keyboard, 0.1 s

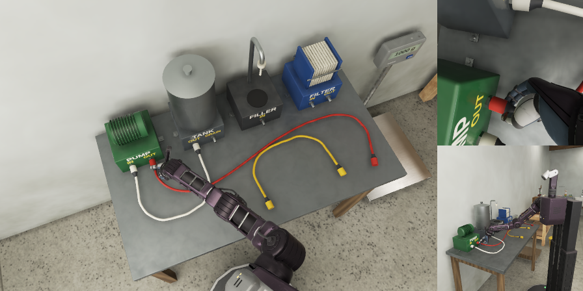R -313 1439 545, -87 42 25, 46 88 12, 15, tips 10 27 104, 19 57 106, 7 53 105, -9 36 47, -18 35 43. Base. Camera 1488, -3 91 41, 100 3 0

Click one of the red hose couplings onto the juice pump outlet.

> r1 w2 x15
